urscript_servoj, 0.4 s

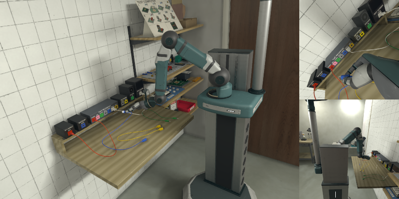R joints 63 43 129 -58 103, 341 -491 978, 88 -44 -21, -48 -77 -42, 0, tips 15 37 124, 16 56 125, 7 45 63. Torso joints 697. Base. Camera 1175 437 1589, -69 -60 -40, -62 78 -11
servoj([1.1032, 0.7526, 2.2543, -1.0050, 1.8024])
rq_move(255)
set_thumb([0.015, 0.037, 0.124])
set_index([0.016, 0.056, 0.125])
set_middle([0.007, 0.045, 0.063])
set_torso([0.697])
set_base([0.000, 0.000, 0.0000])

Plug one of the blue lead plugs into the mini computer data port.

servoj([1.1283, 0.7294, 2.1810, -0.8814, 2.1033])
rq_move(254)
set_thumb([0.016, 0.049, 0.120])
set_index([0.018, 0.044, 0.121])
set_middle([0.007, 0.045, 0.064])
set_base([0.000, 0.000, 0.0002])
